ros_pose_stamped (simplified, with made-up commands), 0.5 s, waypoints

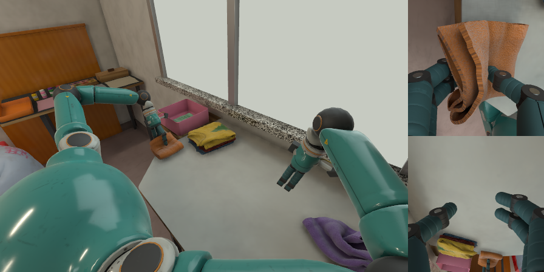R 558 -208 134, 10 32 -94, -98 -15 -15, 49, tips 0 -34 145, 12 33 147, -12 33 147. L 436 369 28, 0 -52 -86, 0 -86 52, 21, tips 0 19 145, 12 -18 147, -12 -18 147. Base. Camera 105 -405 598, 50 66 -56, 77 -64 -8
right_pose: {position: {x: 0.5583, y: -0.2085, z: 0.1345}, orientation: {x: -0.757, y: 0.631, z: 0.066, w: 0.156}}
right_gripper: {position: 0.0492}
right_thumb: {thumb_x: 0.0000, thumb_y: -0.0337, thumb_z: 0.1451}
right_index: {index_x: 0.0115, index_y: 0.0326, index_z: 0.1468}
right_middle: {middle_x: -0.0115, middle_y: 0.0326, middle_z: 0.1466}
left_pose: {position: {x: 0.4361, y: 0.3695, z: 0.0276}, orientation: {x: 0.964, y: 0.001, z: -0.001, w: 0.267}}
left_gripper: {position: 0.0206}
left_thumb: {thumb_x: 0.0000, thumb_y: 0.0195, thumb_z: 0.1455}
left_index: {index_x: 0.0115, index_y: -0.0185, index_z: 0.1469}
left_middle: {middle_x: -0.0115, middle_y: -0.0180, middle_z: 0.1470}
base: {forward: 0.0000, left: 0.0000, turn_left: 0.000}

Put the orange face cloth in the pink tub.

right_pose: {position: {x: 0.5583, y: -0.2085, z: 0.1344}, orientation: {x: -0.757, y: 0.631, z: 0.066, w: 0.156}}
right_gripper: {position: 0.0497}
right_thumb: {thumb_x: 0.0000, thumb_y: -0.0340, thumb_z: 0.1451}
right_index: {index_x: 0.0115, index_y: 0.0321, index_z: 0.1468}
right_middle: {middle_x: -0.0115, middle_y: 0.0321, middle_z: 0.1467}
left_pose: {position: {x: 0.4355, y: 0.3687, z: 0.0276}, orientation: {x: 0.965, y: 0.002, z: -0.003, w: 0.262}}
left_gripper: {position: 0.0000}
left_thumb: {thumb_x: 0.0000, thumb_y: 0.0045, thumb_z: 0.1410}
left_index: {index_x: 0.0115, index_y: -0.0070, index_z: 0.1438}
left_middle: {middle_x: -0.0115, middle_y: -0.0059, middle_z: 0.1433}
base: {forward: 0.0000, left: -0.0001, turn_left: 0.000}
